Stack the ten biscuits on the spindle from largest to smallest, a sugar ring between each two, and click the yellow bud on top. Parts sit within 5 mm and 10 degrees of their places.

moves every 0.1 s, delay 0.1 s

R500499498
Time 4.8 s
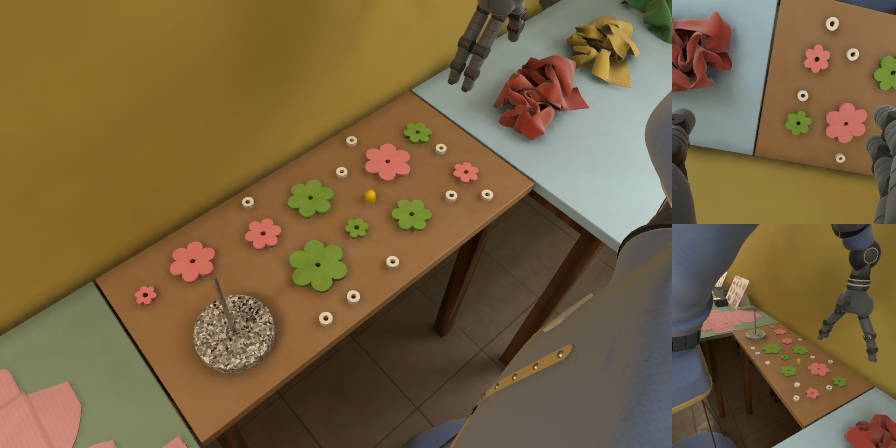C555 R573660463499600500433499426152t500408677i515590678m485590678e678546438

B499502502
B496509508
B492518517
B489527525
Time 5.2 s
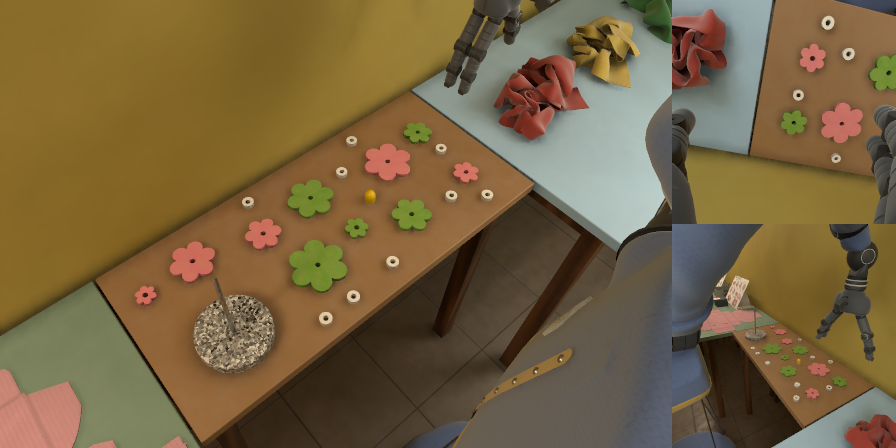C555 R568661459499600499435499424152t500408677i515590678m485590678e672546436

B485535532
B481542539
B478549546
R501498499 B475554551
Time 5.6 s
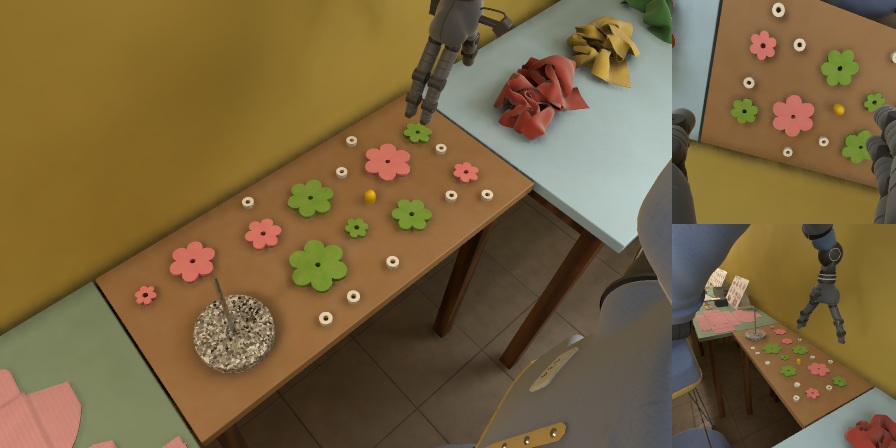C555 R543660436499600500444499417152t500408677i515590678m485590678e650546425

B473558555
B472560557
B471563559
B471564559
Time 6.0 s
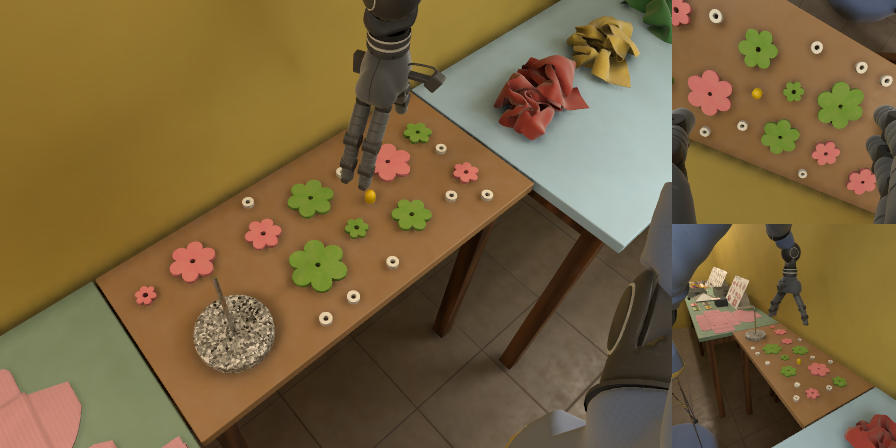C555 R511660398499600500459499409152t500408677i515590678m485590678e619546405

B471562558
B472559556
B475555551
B477551547
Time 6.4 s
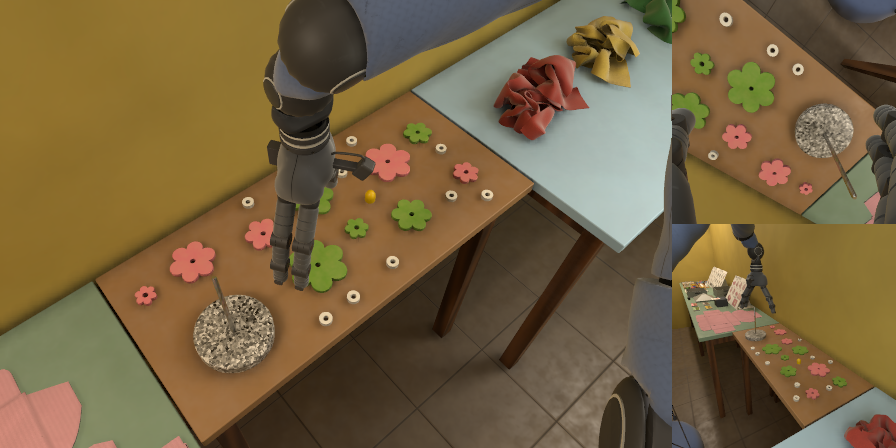C555 R487660355500600500474500403152t500408677i515590678m485590678e592546381

B480544542
B483537535
B487529526
B491521519
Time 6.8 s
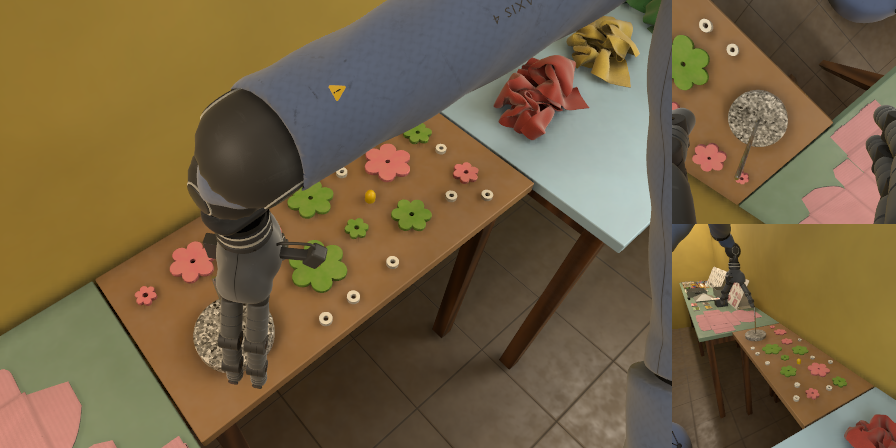C555 R476660326500600500485500401152t500408677i515590678m485590678e577546363

B495512511
hold
hold
hold
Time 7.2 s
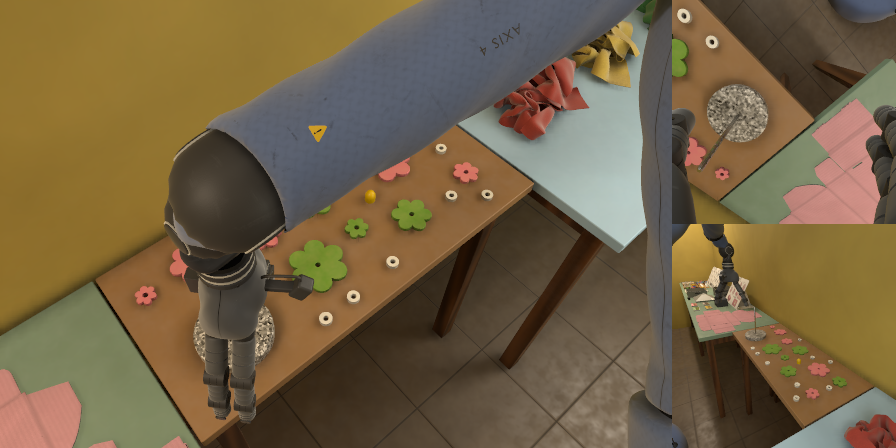C555 R474660321500600499487499401152t500408677i515590678m485590678e574547359

hold
hold
R503503507t500507500i500493500m500493500
R505509520501502501500t500512500i500488500m500488500
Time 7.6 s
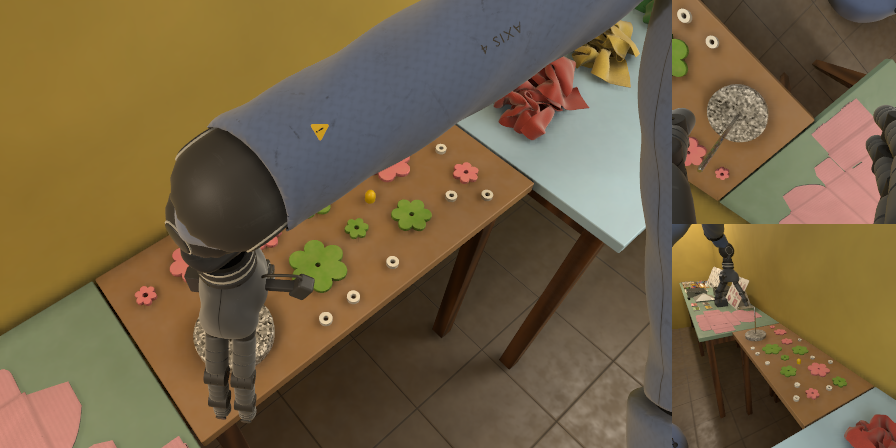C555 R474661322500600500487500401152t500409677i515589678m485589678e575547360

R508515532502507504500t500511500i500489500m500489500
R510518539503512507500t500509499i500490499m500490499
R512519542504514508500t500507500i500489500m500489500e535521514
R512519543505516509500t500506500i500489500m500489500e536518510
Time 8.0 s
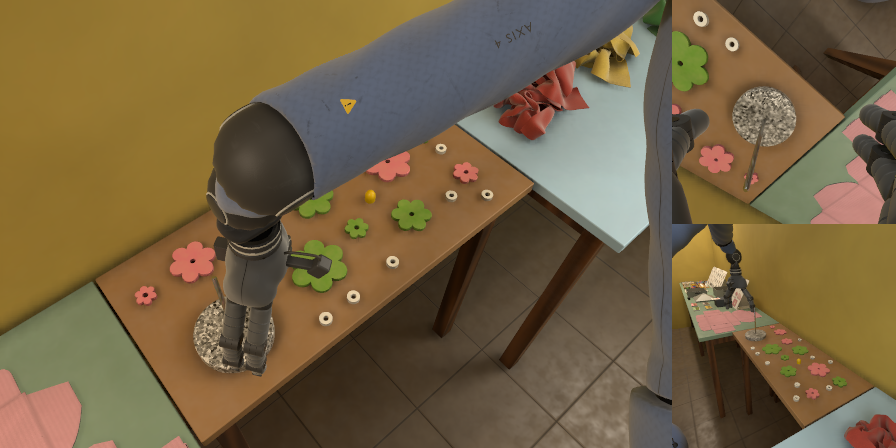C555 R478669339492600503472500404128t500423677i515574678m485574678e587557367

R513518543506517509500t500506500i500495500m500495500e536527514
R512520543505516509500t500507500i500496500m500496500e535535517
R512521543505516509500t500503500i500500499m500500499e533533514
R512520543506517510500t500499500i500496500m500496500e531528509
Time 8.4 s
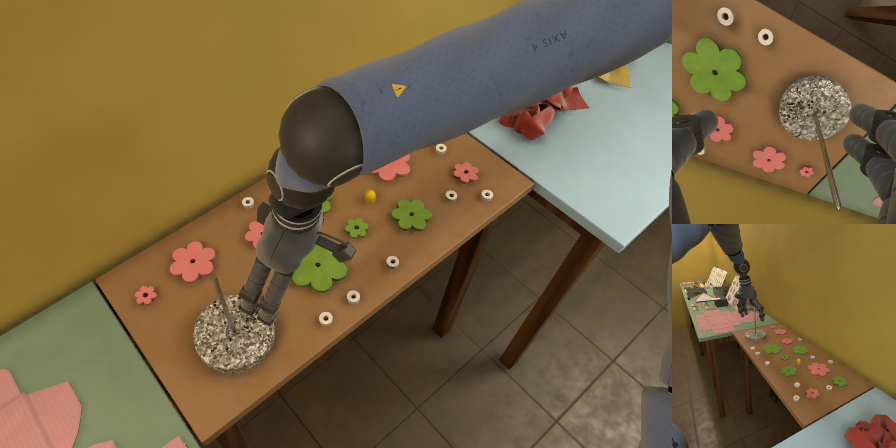C555 R482678358481597512450500414114t500430677i515567678m485567678e602570373

R512519542506517510500t500499500i500498500m500498500
R512519542506516509500i500499500m500499500
R512521541506516509500t500506500i500496500m500496500
R511525539506517509500t500504500i500499500m500499500
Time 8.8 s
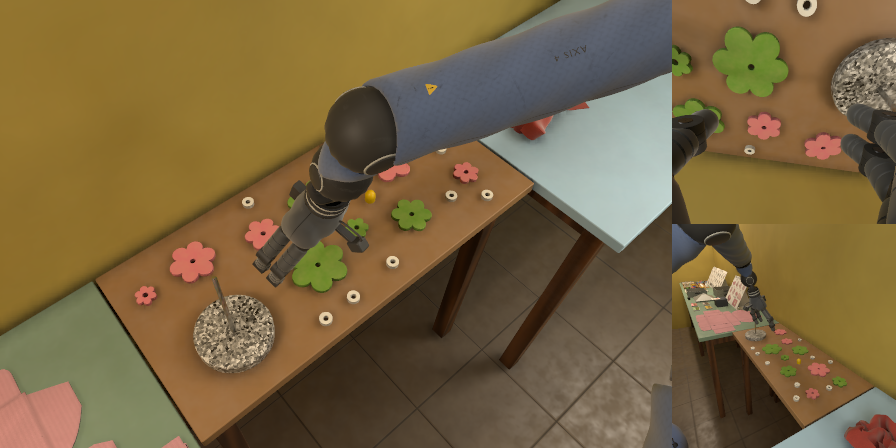C555 R487688377472593524430498428113t500430677i515565678m485565678e613578374

R509532528505515508500t500505500i500497500m500497500
R506538516504512507500t500501500i500502500m500502500
R504533506503508505500
R502522501i500502500m500502500
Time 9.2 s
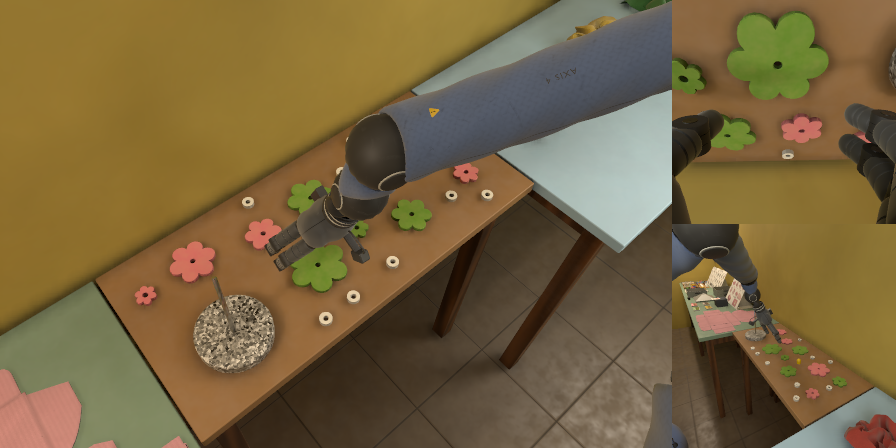C555 R489703386469589534419494442108t500434677i515564678m485564678e614584377

R501510499
hold
hold
hold
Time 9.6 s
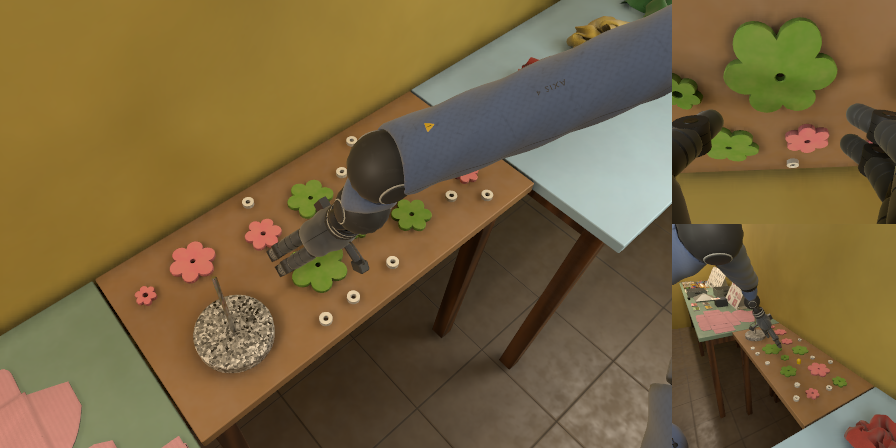C555 R489706386468588535419494442109t500434677i515565678m485565678e614585377

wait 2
R501497498
R501496497
R500497497
hold
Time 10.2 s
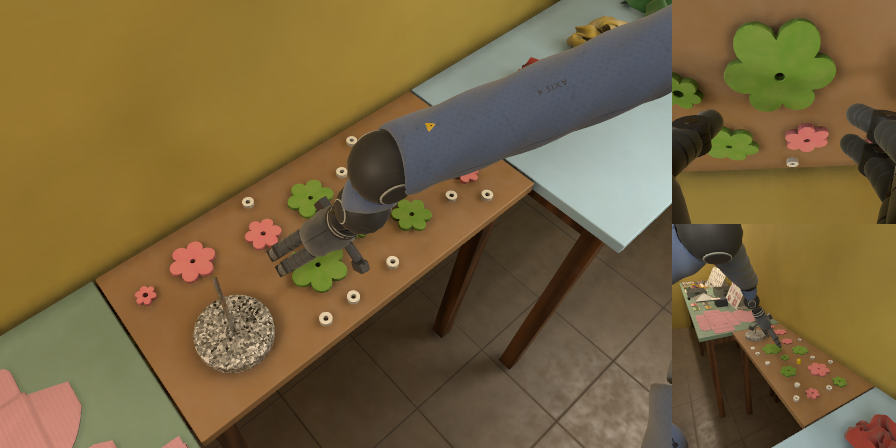C555 R489706386468588535419494442109t500434677i515565678m485565678e614585377

hold
hold
R503505497
R506512495
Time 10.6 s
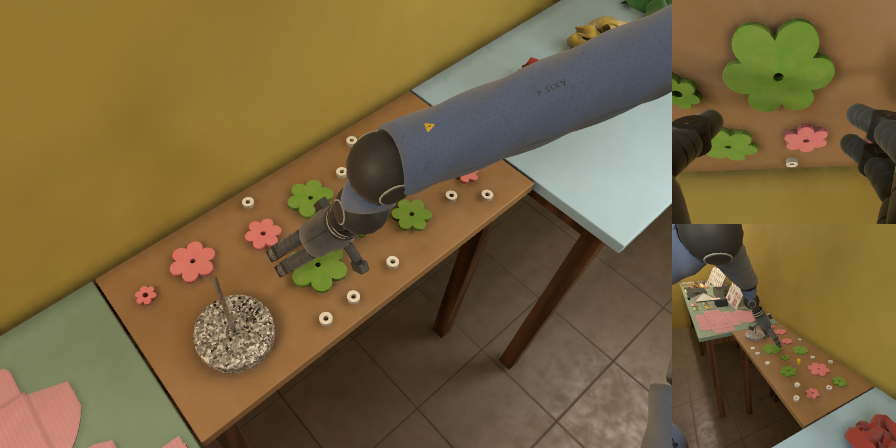C555 R490707385469588535419494442109t500434677i515565678m485565678e613585378

R506514494
R505511495
R503506496
hold
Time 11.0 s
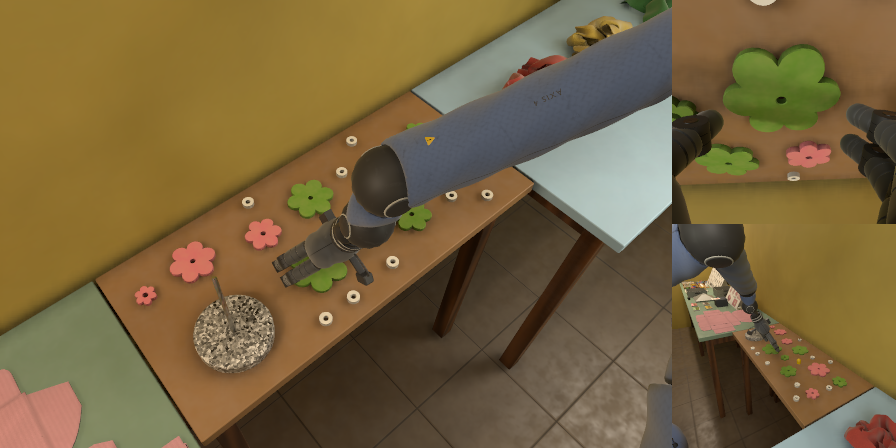C555 R491712384468588535419494442109t500434677i515565678m485565678e613587378

hold
R501498499
R501499499t500505500i500496500m500496500
R501504500t500513500i500488500m500488500
R501509501i500488500m500488500
R500507500i500488500m500488500
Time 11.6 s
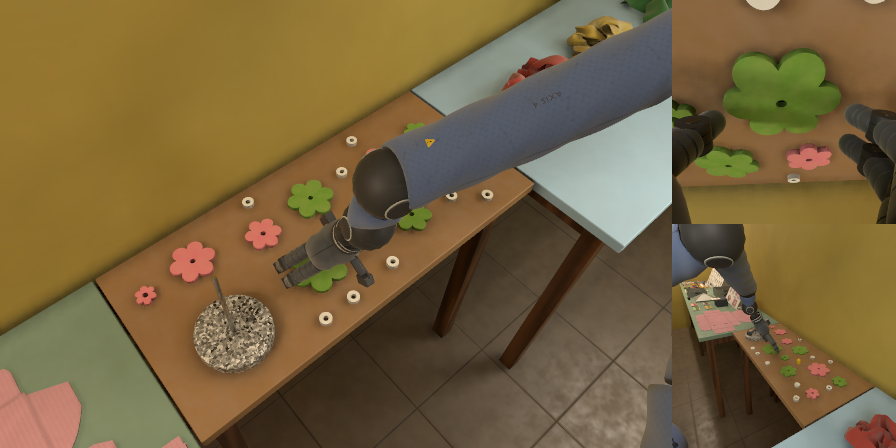C555 R492714384469588535419494442095t500441677i515559678m485559678e613588379

Ri500488500m500488500
Rt500503499m500495500
R501499499t500505500i500501500m500495500
Rt500497500i500498500m500499500
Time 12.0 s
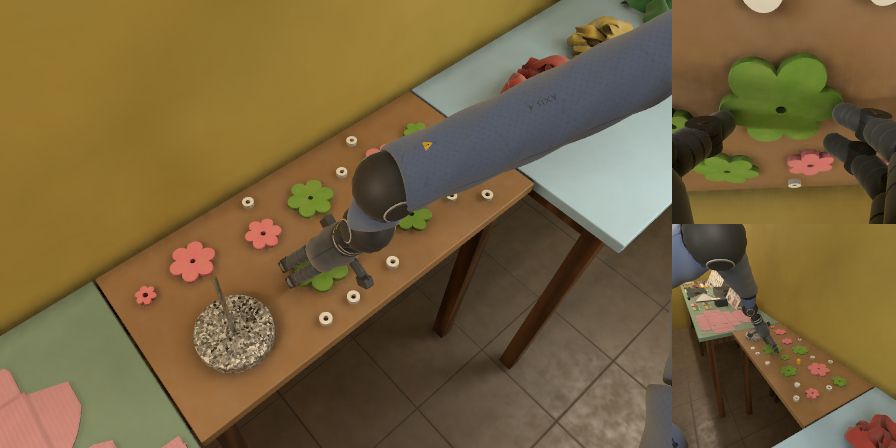C555 R491715384468588535419493442083t500445677i515552678m485547678e613588379

Rt500502500i500494500m500496500
R500498498t500506499i500490499m500493499
Rt500511499i500487499m500489499
hold
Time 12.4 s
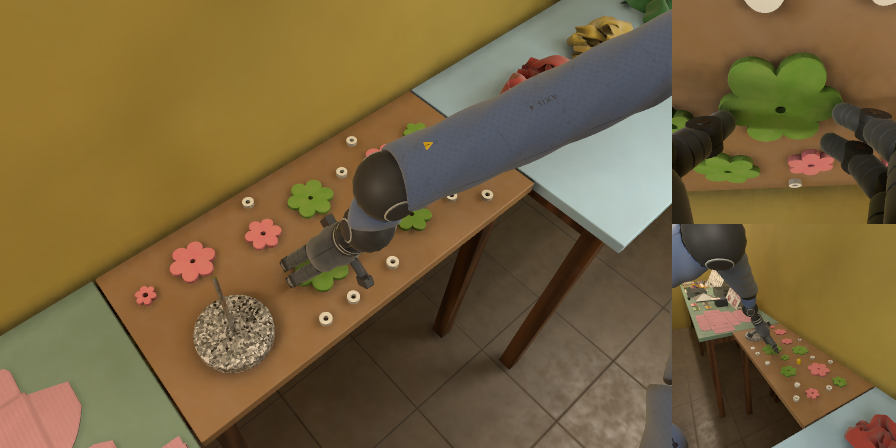C555 R492715384468588535419493442080t500445677i515552678m485543678e613588379

R500496499
R500487498
R498476497
R495463493
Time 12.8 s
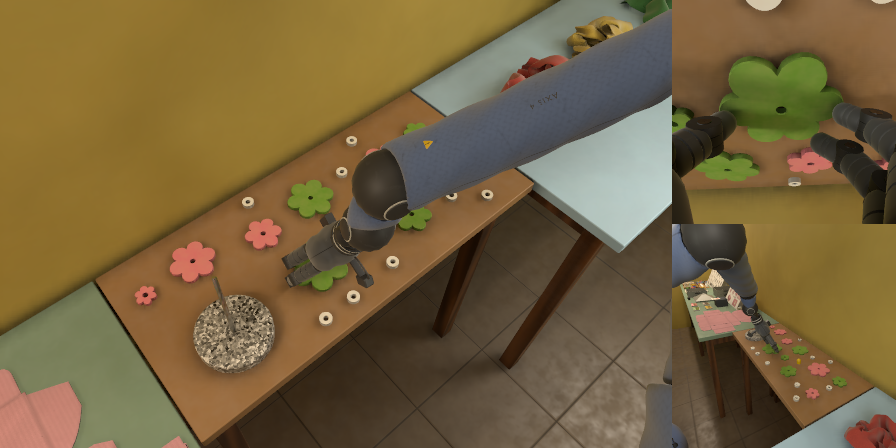C555 R491712384468588534419494442076t500446677i515553678m485536677e613586378

R491453490
R487449488500501500500e496486495
R484448486500502500500
R483448484
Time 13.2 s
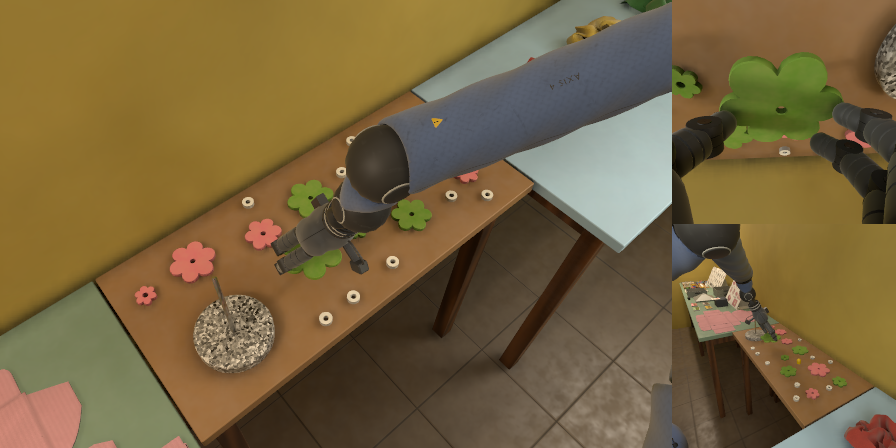C555 R487693380468588535418493443076t500446677i515553678m485536677e612580376

R484449484500502500500
R484449484500502500500
R482449483500502500500e482473490
R479455481
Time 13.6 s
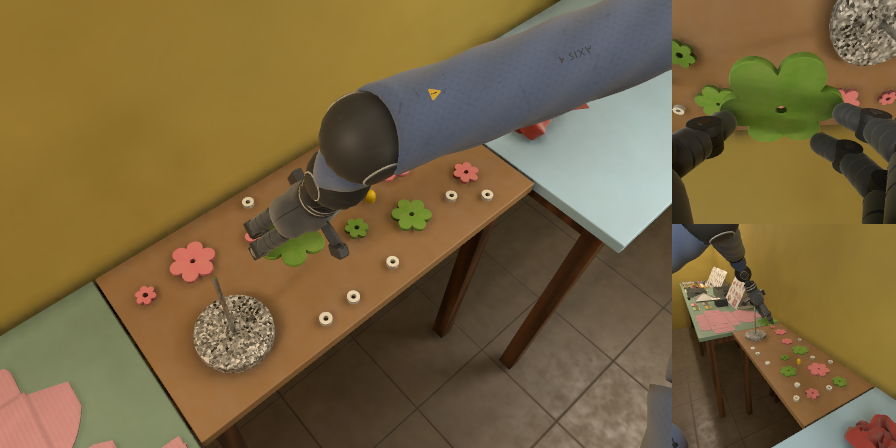C555 R480671373469588536417493445076t500446677i515553678m485536677e605570373

R478462479500501500500
R481475482e479467483
R486486486500500500500e485467480
R493493491e493482488
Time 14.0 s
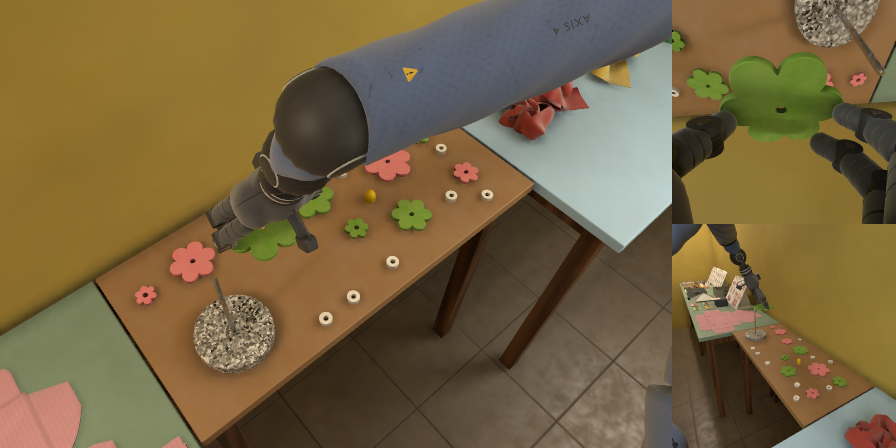C555 R471658366471588536416494447076t500446677i515553678m485536677e595554364

hold
hold
hold
R495498493
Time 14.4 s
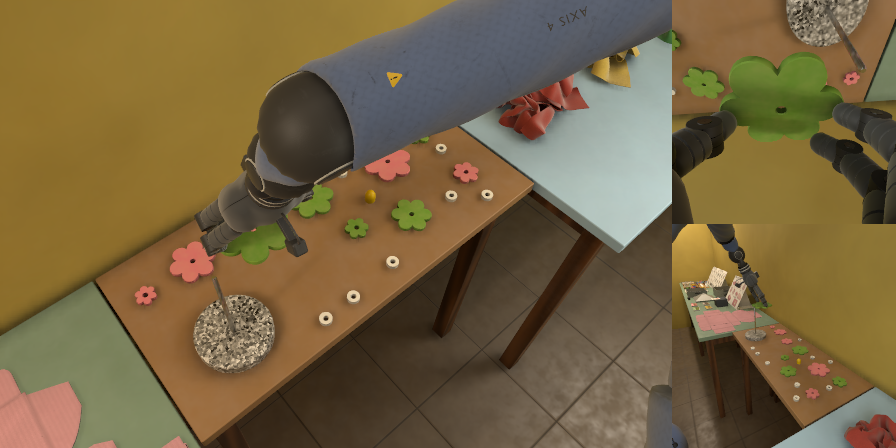C555 R470657365470588536416494446076t500446677i515553678m485536677e595553363

R489498485
R483499478
R479499473
R478499471
